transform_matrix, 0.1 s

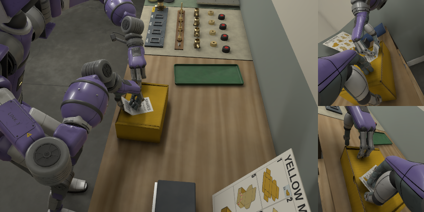R 427 -34 93, -4 -4 -100, 77 63 -5, 19, tips 14 30 124, 21 64 125, 4 64 125, -12 65 122. L 439 103 82, 7 -25 -97, -25 93 -26, 61, tips 15 -10 124, 23 -85 125, 6 -86 125, -10 -40 66. Base. Camera 589 -738 813, -5 70 -71, 100 8 1
right matrix: -0.631 0.775 -0.041 0.427 0.776 0.630 -0.037 -0.034 -0.003 -0.055 -0.998 0.093; gripper: 0.019; thumb: 0.014 0.030 0.124; index: 0.021 0.064 0.125; middle: 0.004 0.064 0.125; ring: -0.012 0.065 0.122
left matrix: -0.966 -0.246 0.075 0.439 -0.257 0.933 -0.251 0.103 -0.008 -0.262 -0.965 0.082; gripper: 0.061; thumb: 0.015 -0.010 0.124; index: 0.023 -0.085 0.125; middle: 0.006 -0.086 0.125; ring: -0.010 -0.040 0.066
base: 0.000 0.000 0.000

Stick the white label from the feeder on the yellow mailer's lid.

right matrix: -0.658 0.749 -0.079 0.430 0.753 0.654 -0.070 -0.035 -0.001 -0.105 -0.994 0.087; ring: -0.012 0.064 0.122
left matrix: -0.966 -0.253 0.060 0.440 -0.260 0.937 -0.232 0.105 0.003 -0.240 -0.971 0.075; gripper: 0.058; thumb: 0.015 -0.009 0.124; index: 0.024 -0.085 0.125; middle: 0.005 -0.080 0.126; ring: -0.010 -0.041 0.066
